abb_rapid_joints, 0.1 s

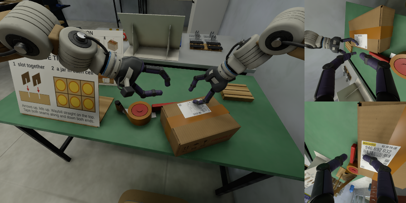R joints 107 23 -98 78 -61 18 -52, 519 -99 131, 17 43 -88, -88 -34 -34, 40, tips 0 -29 146, 0 28 147. L joints 106 42 -85 122 -43 0 108, 414 30 239, 29 -77 -57, -21 53 -82, 21, tips 0 19 146, 0 -19 146. Torso joints 382. Base. Camera 115 14 491, 68 11 -72, 16 -99 0
T_ROB_R: MoveAbsJ [107.3,22.7,-98.4,78.4,-61.1,17.6,-52.1], vmax, fine, tool0;
T_ROB_R: g_MoveTo 39.7;
T_ROB_R: Set_thumb [0.0,-28.6,146.3];
T_ROB_R: Set_index [0.0,27.7,147.1];
T_ROB_L: MoveAbsJ [106.0,41.7,-84.9,122.0,-42.8,-0.3,108.2], vmax, fine, tool0;
T_ROB_L: g_MoveTo 21.1;
T_ROB_L: Set_thumb [0.0,19.1,145.8];
T_ROB_L: Set_index [0.0,-18.5,146.1];
Set_torso [381.6];
Set_base [0.0,0.0,0.0];

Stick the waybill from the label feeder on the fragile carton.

T_ROB_R: MoveAbsJ [106.4,22.9,-98.5,78.8,-60.2,16.6,-52.3], vmax, fine, tool0;
T_ROB_R: g_MoveTo 40.2;
T_ROB_R: Set_thumb [0.0,-29.0,146.1];
T_ROB_R: Set_index [0.0,28.0,147.3];
T_ROB_L: MoveAbsJ [105.9,41.7,-85.0,121.8,-42.8,-0.3,108.1], vmax, fine, tool0;
T_ROB_L: Set_thumb [0.0,18.2,145.1];
T_ROB_L: Set_index [0.0,-18.9,146.2];
Set_base [-0.1,-0.2,0.0];
